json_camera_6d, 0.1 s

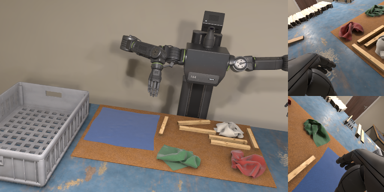R 65 -25 1566, -10 90 42, -11 40 -91, 81, tips 13 -10 103, 18 89 104, 3 90 105, -11 90 102, -24 88 86. L 775 79 1577, -39 73 57, 25 -51 82, 81, tips 13 10 103, 18 -89 104, 3 -90 105, -11 -90 102, -24 -88 86. Base. Camera 807, 10 -90 -41
{"right": {"position": [0.065, -0.025, 1.566], "rotation": [0.988, 0.139, -0.062, -0.114, 0.405, -0.907], "gripper": 0.081, "thumb": [0.013, -0.010, 0.103], "index": [0.018, 0.089, 0.104], "middle": [0.003, 0.090, 0.105], "ring": [-0.011, 0.090, 0.102], "little": [-0.024, 0.088, 0.086]}, "left": {"position": [0.775, 0.079, 1.577], "rotation": [-0.888, -0.459, -0.015, 0.250, -0.511, 0.823], "gripper": 0.081, "thumb": [0.013, 0.010, 0.103], "index": [0.018, -0.089, 0.104], "middle": [0.003, -0.090, 0.105], "ring": [-0.011, -0.090, 0.102], "little": [-0.024, -0.088, 0.086]}, "base": [0.000, 0.000, 0.000]}

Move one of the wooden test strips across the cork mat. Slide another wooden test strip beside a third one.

{"right": {"position": [0.065, -0.025, 1.566], "rotation": [0.988, 0.139, -0.062, -0.114, 0.404, -0.908], "gripper": 0.081, "thumb": [0.013, -0.010, 0.103], "index": [0.018, 0.089, 0.104], "middle": [0.003, 0.090, 0.105], "ring": [-0.011, 0.090, 0.102], "little": [-0.024, 0.088, 0.086]}, "left": {"position": [0.743, 0.117, 1.589], "rotation": [-0.761, -0.621, 0.186, 0.491, -0.366, 0.791], "gripper": 0.081, "thumb": [0.013, 0.010, 0.103], "index": [0.018, -0.089, 0.104], "middle": [0.003, -0.090, 0.105], "ring": [-0.011, -0.090, 0.102], "little": [-0.024, -0.088, 0.086]}, "base": [0.000, 0.000, 0.000]}
